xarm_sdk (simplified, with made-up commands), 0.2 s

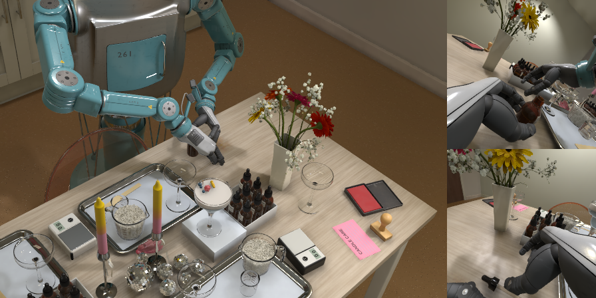R 534 88 819, -11 47 -88, 97 25 1, 34, tips 15 13 124, 16 80 125, 6 44 75. L 434 78 799, 44 -86 -27, -89 -46 0, 31, tips 15 -22 124, 21 -68 125, 4 -68 125. Camera 1614 -578 1987, -63 41 -67, 47 88 9
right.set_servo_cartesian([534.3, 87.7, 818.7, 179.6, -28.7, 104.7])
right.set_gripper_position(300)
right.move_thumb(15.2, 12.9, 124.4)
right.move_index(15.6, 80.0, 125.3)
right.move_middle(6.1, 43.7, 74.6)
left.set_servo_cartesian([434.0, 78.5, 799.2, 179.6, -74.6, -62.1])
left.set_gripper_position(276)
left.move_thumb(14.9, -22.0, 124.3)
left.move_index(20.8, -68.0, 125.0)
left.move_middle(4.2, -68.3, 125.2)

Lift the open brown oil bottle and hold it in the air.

right.set_servo_cartesian([527.8, 90.9, 817.2, 179.6, -28.6, 104.7])
right.set_gripper_position(302)
right.move_thumb(15.3, 12.8, 124.4)
right.move_index(15.6, 80.2, 125.3)
right.move_middle(6.1, 43.7, 74.8)
left.set_servo_cartesian([424.1, 86.4, 815.8, 179.8, -74.7, -62.4])
left.set_gripper_position(143)
left.move_thumb(16.3, -38.2, 120.8)
left.move_index(20.3, -56.4, 122.1)
left.move_middle(4.3, -61.7, 123.1)
